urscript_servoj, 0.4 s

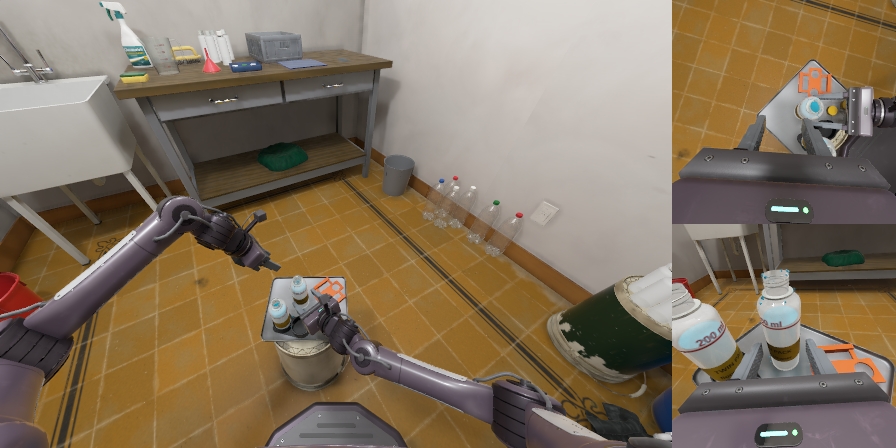R joints 21 20 -75 83 18 -14 -147, 495 104 460, 70 60 -39, 65 -76 0, 61. L joints 44 50 -42 98 -77 -18 -111, 538 196 609, 29 -35 -89, -76 -64 0, 52. Torso joints 435. Base. Camera 136 2 1150, 72 0 -69, 0 -100 0
servoj([0.3623, 0.3525, -1.3012, 1.4412, 0.3066, -0.2511, -2.5651]) # right
rq_move(113) # right
servoj([0.7764, 0.8804, -0.7246, 1.7170, -1.3373, -0.3105, -1.9391]) # left
rq_move(135) # left
set_torso([0.435])
set_base([0.000, 0.000, 0.0000])

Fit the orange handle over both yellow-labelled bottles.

servoj([0.4006, 0.2768, -1.2928, 1.3428, 0.2799, -0.2396, -2.5499]) # right
servoj([0.7759, 0.8809, -0.7243, 1.7185, -1.3372, -0.3105, -1.9384]) # left
